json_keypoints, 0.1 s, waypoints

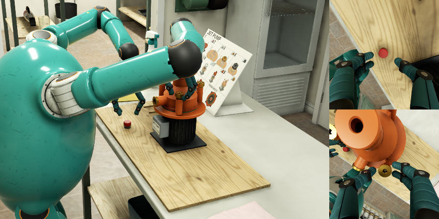R 419 -112 234, 9 16 -98, 62 -78 -7, 35, tips 0 -27 146, 12 25 146, -12 25 146. L 323 115 84, 0 1 -100, 90 -43 -1, 46, tips 0 32 145, 12 -31 147, -12 -31 147. Base. Camera -228 -1359 813, 39 82 -42, 91 -42 4
{"right": {"points": [407.8, -131.8, 351.4, 401.6, -90.6, 235.6, 435.6, -133.6, 231.5], "thumb": [0.0, -26.8, 146.0], "index": [11.5, 25.3, 146.3], "middle": [-11.5, 25.3, 146.2]}, "left": {"points": [323.9, 113.8, 203.5, 353.3, 101.0, 83.2, 293.5, 129.2, 83.8], "thumb": [0.0, 32.0, 145.2], "index": [11.5, -31.3, 147.0], "middle": [-11.5, -31.1, 146.9]}, "base": [0.0, 0.0, 0.000]}

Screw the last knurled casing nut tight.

{"right": {"points": [406.9, -133.1, 352.2, 390.4, -112.7, 231.9, 445.6, -113.7, 236.9], "thumb": [0.0, -26.2, 146.1], "index": [11.5, 25.4, 146.3], "middle": [-11.5, 26.1, 146.1]}, "left": {"points": [324.9, 114.8, 205.1, 354.8, 100.2, 85.0, 294.2, 129.2, 85.2], "thumb": [0.0, 32.4, 145.1], "index": [11.5, -32.0, 146.7], "middle": [-11.5, -31.4, 146.5]}, "base": [0.3, -0.1, 0.000]}
